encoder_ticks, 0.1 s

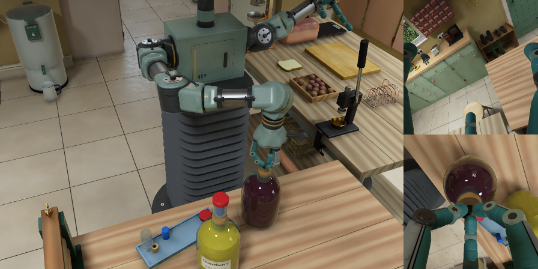R joints 99 8 -87 69 -124 119 -101, 565 -8 245, 0 0 -100, 52 -85 0, 8, tips 0 -13 146, 10 5 145, -10 6 146. L joints 33 109 32 138 -115 84 -57, 346 346 588, 97 0 -23, -1 -100 -4, 142, tips 0 82 147, 71 -41 147, -71 -41 147. Torso joints 383. Base. Camera 1276 -485 1027, -73 28 -63, 35 94 0
3176,2138,1054,2829,641,3403,904,8,0,-13,146,10,5,145,-10,6,146,2429,3287,2408,3622,741,3006,1402,142,0,82,147,71,-41,147,-71,-41,147,383,0,0,2048

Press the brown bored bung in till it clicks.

3156,2142,1059,2838,627,3395,913,14,0,-15,147,13,7,147,-13,8,147,2429,3286,2407,3624,739,3006,1403,142,0,82,147,71,-41,147,-71,-41,147,383,0,0,2048
